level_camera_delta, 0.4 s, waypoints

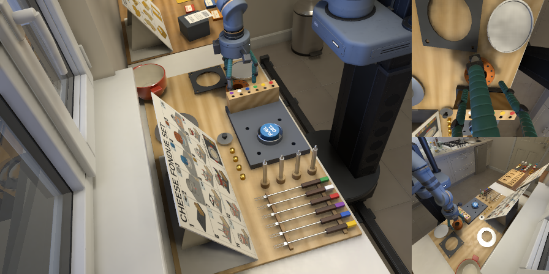R 12 793 985, 0 100 0, 43 0 90, 101. Base. Camera 1662, -10 73 68, 99 13 0

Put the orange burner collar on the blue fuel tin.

R498530501499500500500
